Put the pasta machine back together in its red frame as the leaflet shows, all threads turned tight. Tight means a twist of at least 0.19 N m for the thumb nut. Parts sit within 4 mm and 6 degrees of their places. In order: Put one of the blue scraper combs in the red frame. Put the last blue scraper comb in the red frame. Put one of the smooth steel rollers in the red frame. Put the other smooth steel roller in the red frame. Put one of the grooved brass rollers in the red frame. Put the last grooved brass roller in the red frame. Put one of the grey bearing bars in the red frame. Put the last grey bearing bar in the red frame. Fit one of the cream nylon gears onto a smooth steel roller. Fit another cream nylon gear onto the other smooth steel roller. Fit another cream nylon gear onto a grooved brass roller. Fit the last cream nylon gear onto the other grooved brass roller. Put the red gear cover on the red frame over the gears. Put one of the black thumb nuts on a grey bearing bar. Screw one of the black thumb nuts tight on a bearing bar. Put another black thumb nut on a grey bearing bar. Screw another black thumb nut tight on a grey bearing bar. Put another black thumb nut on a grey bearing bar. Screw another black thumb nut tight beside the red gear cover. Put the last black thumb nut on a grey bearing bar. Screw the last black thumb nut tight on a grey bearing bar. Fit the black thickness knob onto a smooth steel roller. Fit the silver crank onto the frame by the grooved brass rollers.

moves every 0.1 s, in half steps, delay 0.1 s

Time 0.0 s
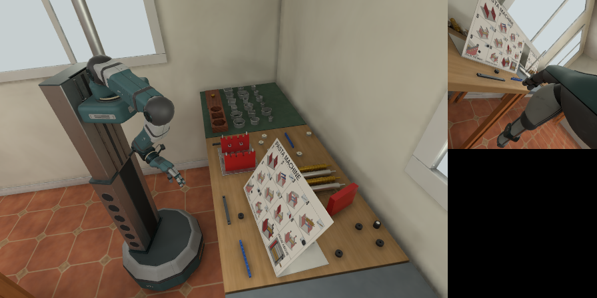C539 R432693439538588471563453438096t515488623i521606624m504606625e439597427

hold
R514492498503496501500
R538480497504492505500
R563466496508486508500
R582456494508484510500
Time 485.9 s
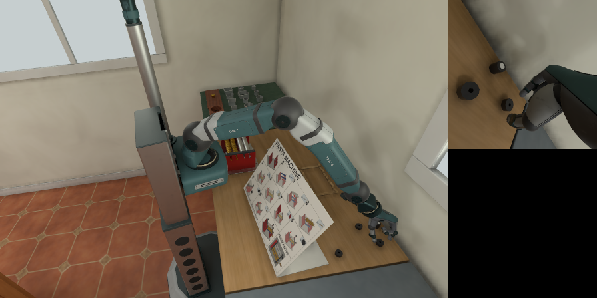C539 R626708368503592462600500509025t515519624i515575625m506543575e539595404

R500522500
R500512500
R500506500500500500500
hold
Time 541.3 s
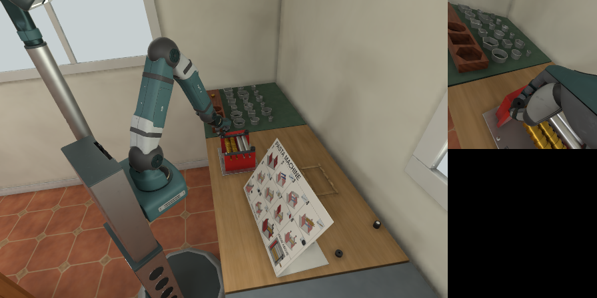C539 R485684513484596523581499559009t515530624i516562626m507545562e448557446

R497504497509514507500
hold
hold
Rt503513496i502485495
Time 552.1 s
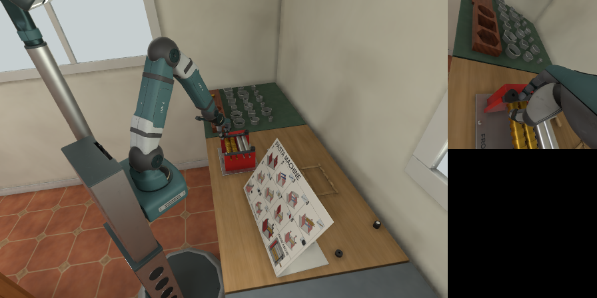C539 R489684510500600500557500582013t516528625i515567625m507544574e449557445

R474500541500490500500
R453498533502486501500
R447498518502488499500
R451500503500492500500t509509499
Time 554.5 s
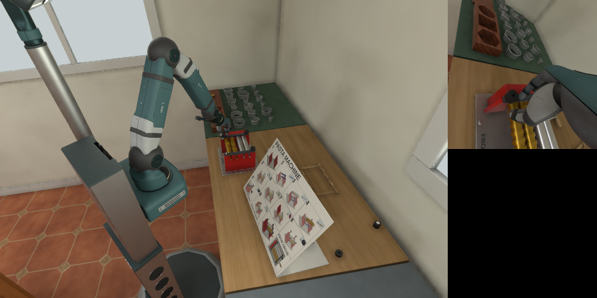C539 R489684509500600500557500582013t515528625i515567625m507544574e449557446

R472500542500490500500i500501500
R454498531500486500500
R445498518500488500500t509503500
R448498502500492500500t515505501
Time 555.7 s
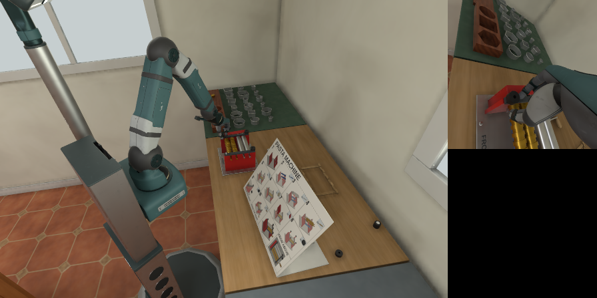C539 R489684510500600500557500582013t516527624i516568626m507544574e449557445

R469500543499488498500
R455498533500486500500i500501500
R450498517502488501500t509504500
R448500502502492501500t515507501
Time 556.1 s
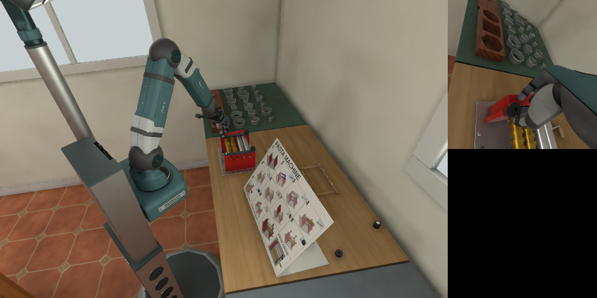C539 R486684516500600499551501586017t503522624i515566625m507544574e448558449

R468500481500498500500t514509500
R501500461500504500500t503503500
R531500457500512500500t498500500
R547500467500514500500t497499500
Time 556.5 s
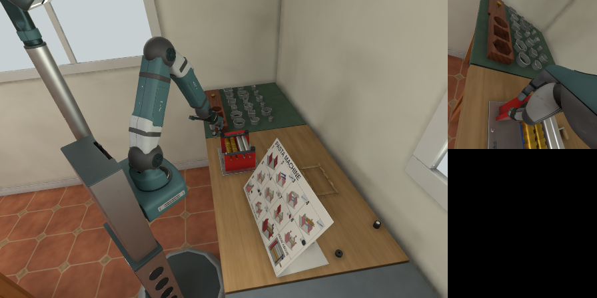C539 R479684513500600500549500587011t518529625i515566625m507544574e445557447

R556502478498514499500i499496499
R560502488499512502500t499499500i497492499
R535500514500504500500i499493499
R501500540500496500500i500498500
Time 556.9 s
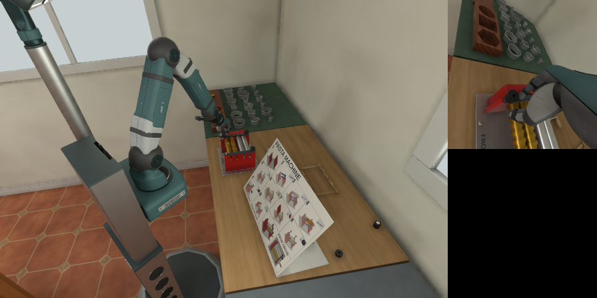C539 R490684510500600500557500582012t515528625i515566626m507544574e449558446

R471500544500488500500i500501500
R458498530500486500500i500501500
R470498502500494500500t509504500
R487500480502502501500t515506500
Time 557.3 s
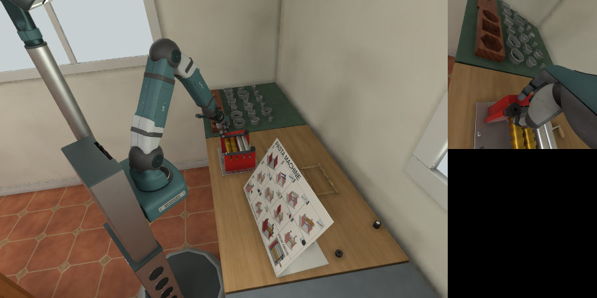C539 R486684516500600499552501586017t503522624i515566626m507544574e448558449

R499500481502504501500t517508500
R505500489t507505499
Rt499501500
R500500500500500500500t496499500
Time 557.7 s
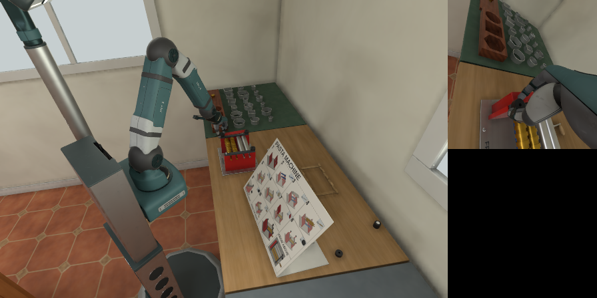C539 R484684513500600500552500585011t519528624i515566626m507544574e447557447

Rt495497500i500502500
R500500500496490493500t496496500
R500500500493478488500t499498500
R496502501492474483500
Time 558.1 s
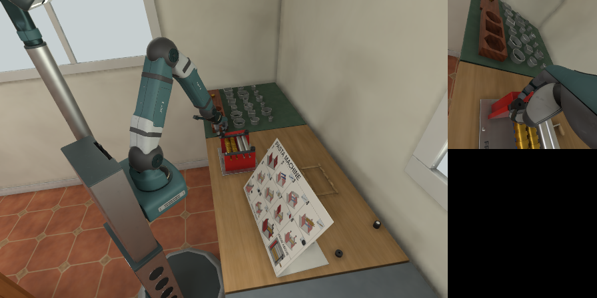C539 R484684513502600499550500586014t515526624i515567626m507544574e447557447

R496502501493472481500
R496502501493472481500
R496500501493472481500
R494500500495472480500
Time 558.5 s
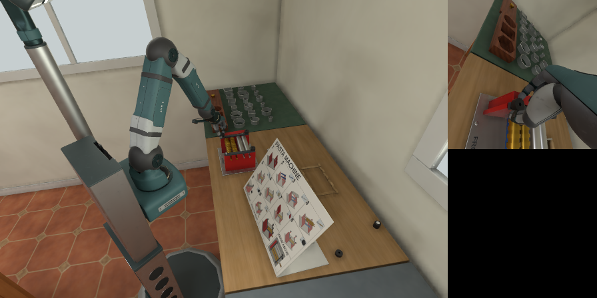C539 R484685514516599495532499595015t515525624i515568626m507544574e446557448

R494500500495474480500
R496502499496474478500
R496502499498474479500
R494502498498474477500
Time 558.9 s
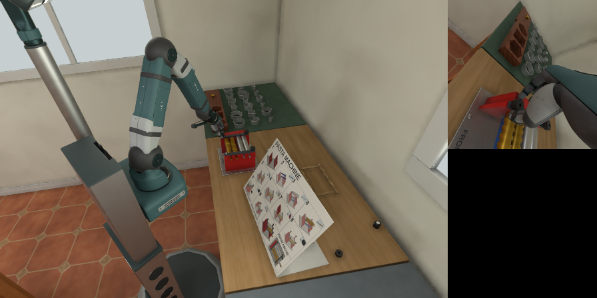C539 R484684514531595497512500599015t515525624i515568626m507544574e446557448

R496502499500476477500
R497502497500478479500
R496502499499482481500
R496500499499488487500
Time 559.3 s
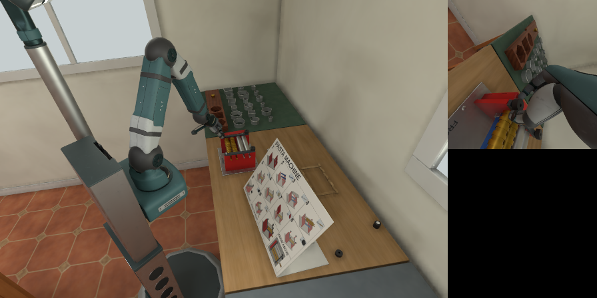C539 R483685513547588503495500600015t515525624i515568626m507544574e445558449

R498500499
hold
hold
Rt500505500i500494500
hold
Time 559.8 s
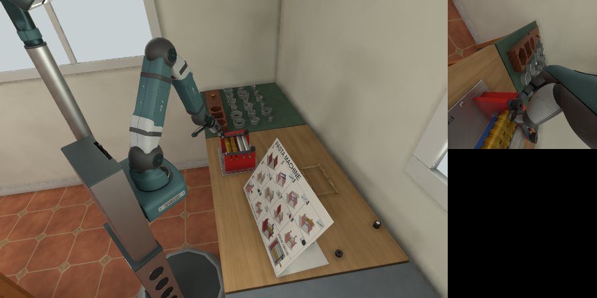C539 R483685513551586505489500599015t515525624i515568626m507544574e445558449

Rt500505500i500494500
Rt500501500i500498500
Rt501513496i502486495m500500499
Rt503526490i505474489m500500497
Rt504534485i507467483
Ri506469484m500500497
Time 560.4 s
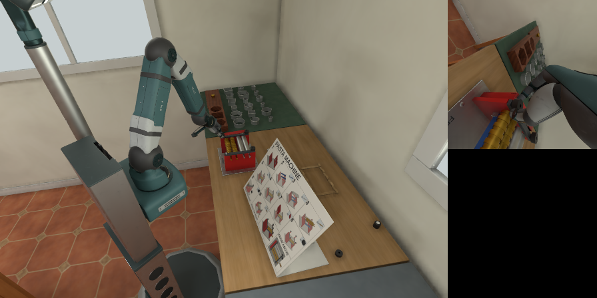C539 R483685514551586505489500599008t515529624i515562625m507544572e445558449

R500500500500506506500t504534485i506468484m500500497
R504498501500514515500m500500497
R504498501498520520500t505534485m500500497
R506498502500524523500
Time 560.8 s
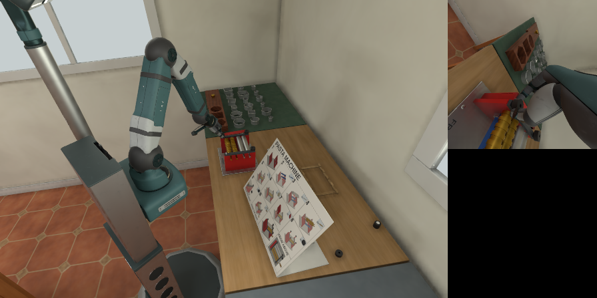C539 R483685514545589502496500600008t514530624i516561625m507544569e445558449

R506498502502526523500m500500497
R506498500502526523500
R506498500500518516500t509534486i505469485m500500497
R504498499500510508500
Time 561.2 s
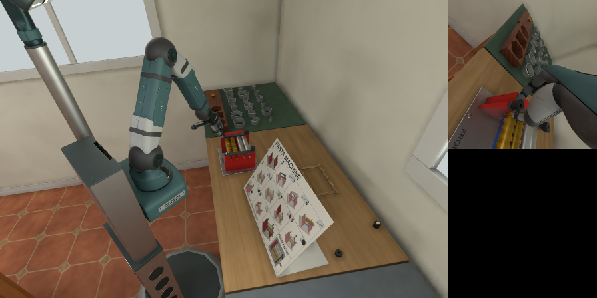C539 R483685514530595496513500599008t510530624i517561625m507544566e445557448

hold
Rt511535485m500501498
hold
R505500497499504502500
R507500498502512509500
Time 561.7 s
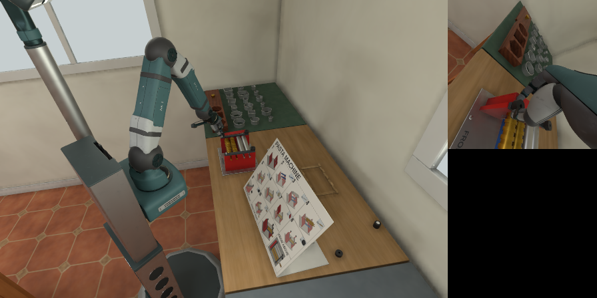C539 R483685514528596495516500599009t512529624i516561625m507545563e446557448

R507500498503518513500
R507500498503520513500
R507500498503516511500
R507500496
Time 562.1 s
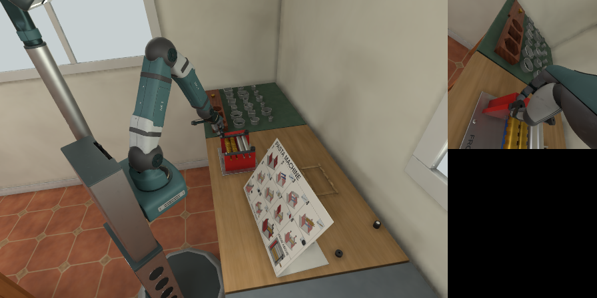C539 R483685514519598495527500596007t515530624i516560625m507545562e446557448

hold
hold
R507500496501506504500
R507500496502510507500
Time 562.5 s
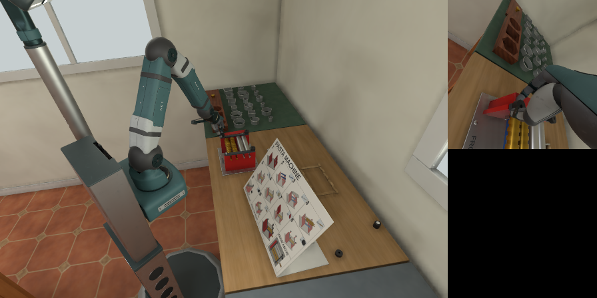C539 R483685514517598495529500596007t514530624i516560625m507545562e446557448

R507500496502512507500
R507500496502512507500
R507500496503510505500t509534485i505471486
hold
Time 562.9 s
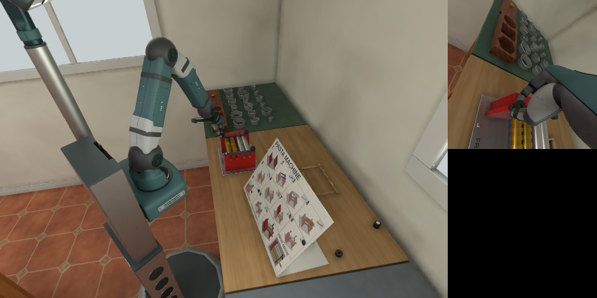C539 R483685514512599495536500593007t513530624i516560625m507545562e446557448

hold
R509500496501506504500
R510500494502510507500
R510500494502512507500
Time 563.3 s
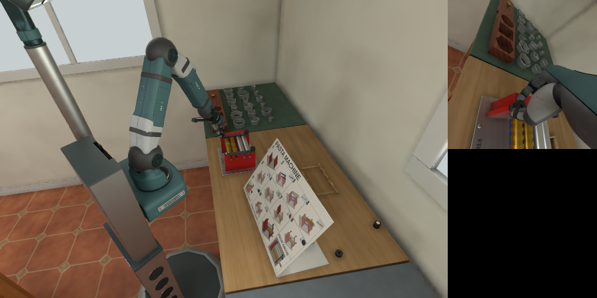C539 R483685514510599496539500592007t514530624i517560625m507545562e446558448

R510500494502512507500
R510500494503510505500t511534484
hold
hold
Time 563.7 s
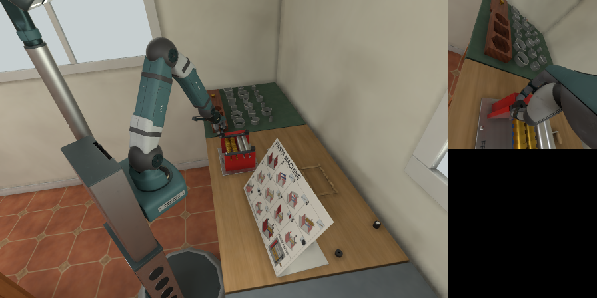C539 R483685514506600498545500590007t513531624i517560625m507545562e447558448

R510500494501506504500
R510500494502512507500
R510500494504514507500
R510500493504512507500
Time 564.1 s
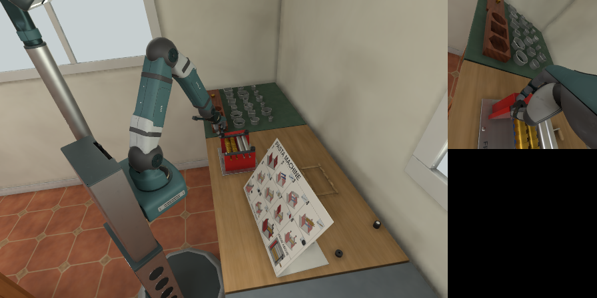C539 R483685514503600499549500587006t514531624i517560625m507545562e447558447

R510500494503508505500
hold
hold
R510500493501508504500
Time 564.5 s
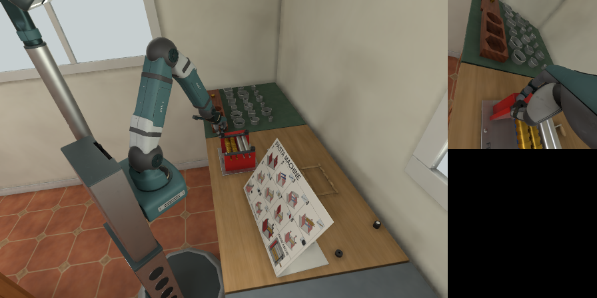C539 R483685514500600500552500585006t514531624i517560625m507545562e447558447

R510500493504514507500
hold
hold
hold
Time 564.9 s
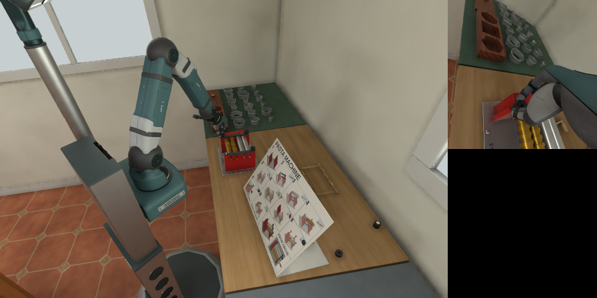C539 R483685514498600502556500583006t514531624i517560625m507545562e447558447

Rt506518494i501485494
Rt501500500i500499500
Rt500498500i500502500
Rt500497500i500504500
Rt501494500i499507500m500499503
Rt501494500i499507500m500499507
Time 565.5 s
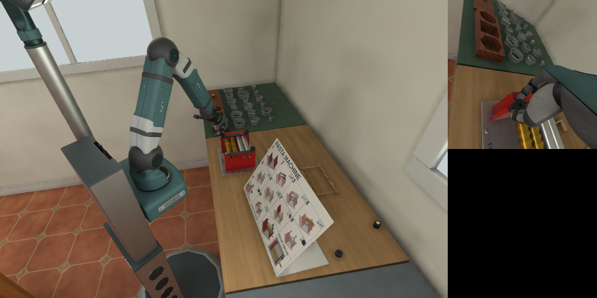C539 R484684514497600502557500582012t514527624i517565625m507545563e447558447

Rt501497500i498505500m499499509
Ri499501500
R502490501m500500505
R502470501m500500502
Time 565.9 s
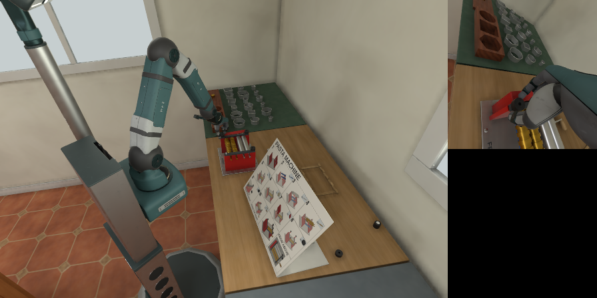C539 R484684513497600502557500582018t515523624i515570625m506543571e448558447

R505456505496498501500m500500502
R513452514489496501500
R523464527482492503500
R533484538476486506500
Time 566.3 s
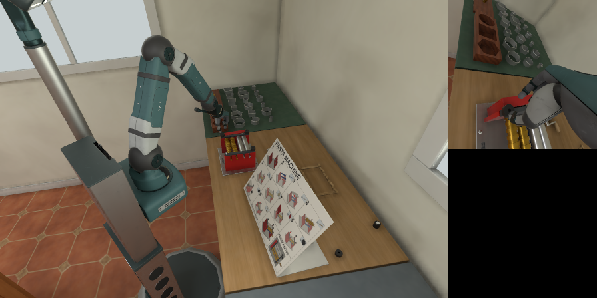C539 R486676515496600497555504583018t515524624i515569625m506543574e445555443

R538502544471482506500
R541510545469482508500
R542514543471482508500
R540516542473480509500
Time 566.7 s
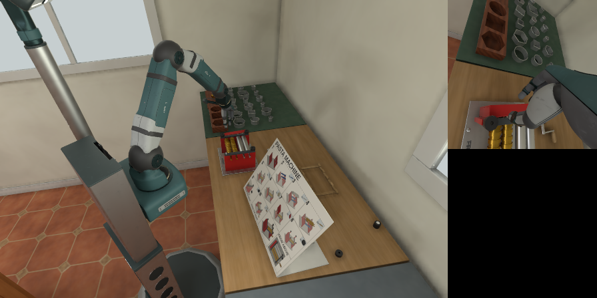C539 R494676523493597475544525586018t515524624i515569625m506543574e450561451

R541518540472480511500
R541522540472480511500
R541528540474480511500
R539534540476480512500
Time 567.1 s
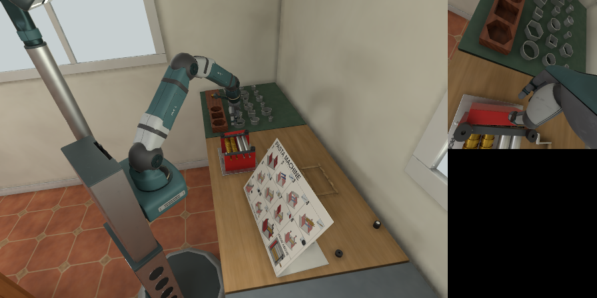C539 R502680531491589455528546584018t515524624i516569625m506543574e459575463

R536534535480484511500
R530532527485486510500
R518522516490490507500
R508510508
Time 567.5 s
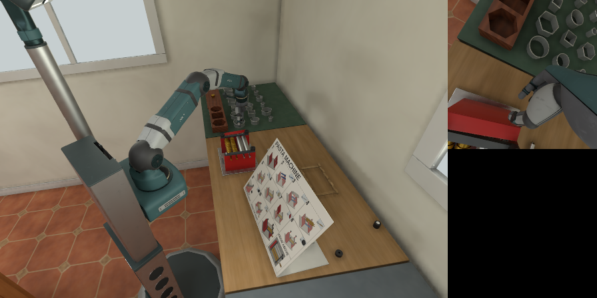C539 R509687538490580441514560579018t515524624i515569625m506543574e467596474

R501500502
hold
hold
R501512498
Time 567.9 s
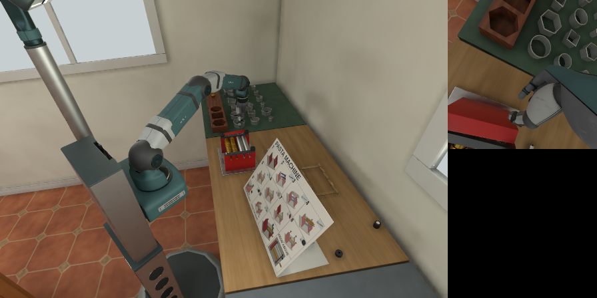C539 R509687538490580441513560579018t515524624i515569625m506543574e468601475

R501522498
R501528496
R501528496
R501528496500502500500
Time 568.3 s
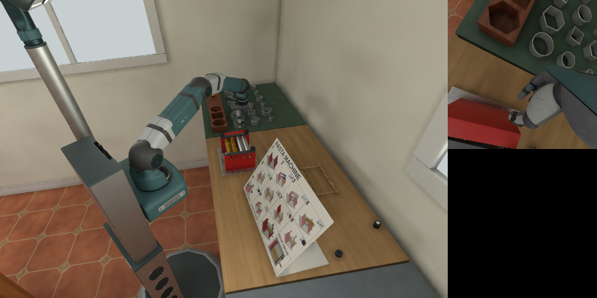C539 R510692538490580441513560579018t515524624i515569625m506543574e468602476

R501528496
R501528496
R501526496
R501526498
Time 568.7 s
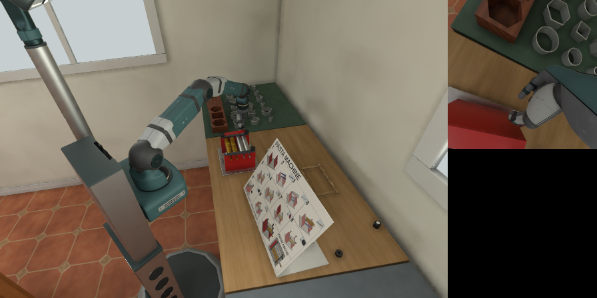C539 R510698537489580440514560578018t515524624i515569625m506543574e469605476

R501526496
R502524492
R503520488500502500500
R502512484
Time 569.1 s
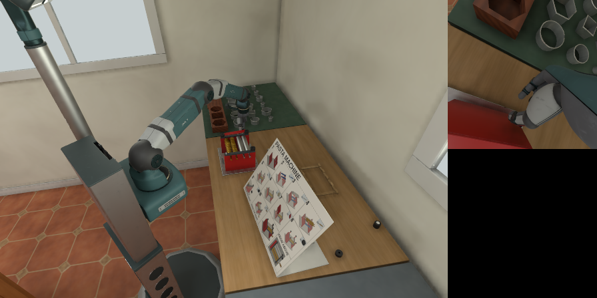C539 R510703536489580441514560578018t515524624i515569625m506543574e470607477

R501504482500502500500
R501496498
R498494514500498500500
R497488520
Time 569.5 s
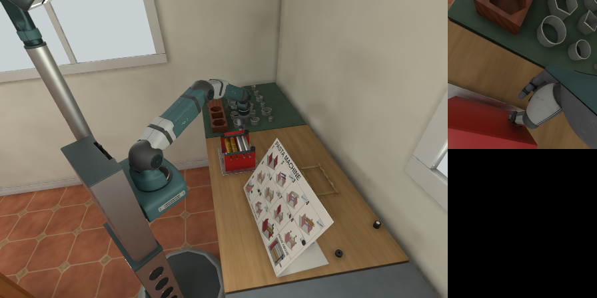C539 R510703535489580441514560578018t515524624i515569625m506543574e470607476

R498480514
R498472506
R499470504
R499472504
